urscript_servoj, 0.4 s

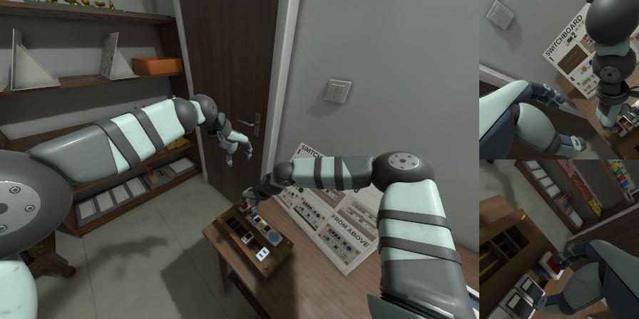R joints 122 40 49 108 40 3 -49, 522 -170 876, -10 -5 -99, 90 43 -11, 53, tips 12 6 105, 20 72 106, 5 72 105, -8 34 55. L joints 140 -8 42 63 3 -49 -35, 536 -127 1115, 0 0 -100, -43 90 -1, 54, tips 12 -6 105, 20 -73 105, 5 -72 106, -8 -34 55. Torso joints 664. Base. Camera 139 -24 1413, 78 -21 -59, -26 -97 0
servoj([2.1356, 0.6927, 0.8519, 1.8859, 0.7068, 0.0447, -0.8574]) # right
rq_move(87) # right
set_thumb([0.012, 0.006, 0.105]) # right
set_index([0.020, 0.072, 0.106]) # right
set_middle([0.005, 0.072, 0.105]) # right
set_ring([-0.008, 0.034, 0.055]) # right
servoj([2.4511, -0.1361, 0.7405, 1.0961, 0.0485, -0.8495, -0.6084]) # left
rq_move(84) # left
set_thumb([0.012, -0.006, 0.105]) # left
set_index([0.020, -0.073, 0.105]) # left
set_middle([0.005, -0.072, 0.106]) # left
set_ring([-0.008, -0.034, 0.055]) # left
set_torso([0.664])
set_base([0.000, 0.000, 0.0000])

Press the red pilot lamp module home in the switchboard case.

servoj([2.1272, 0.6896, 0.8492, 1.8854, 0.7003, 0.0514, -0.8578]) # right
rq_move(85) # right
set_index([0.020, 0.073, 0.106]) # right
set_middle([0.005, 0.072, 0.106]) # right
servoj([2.4509, -0.1363, 0.7405, 1.0952, 0.0486, -0.8497, -0.6083]) # left
rq_move(85) # left
set_thumb([0.013, -0.007, 0.105]) # left
set_base([0.000, 0.000, -0.0001])
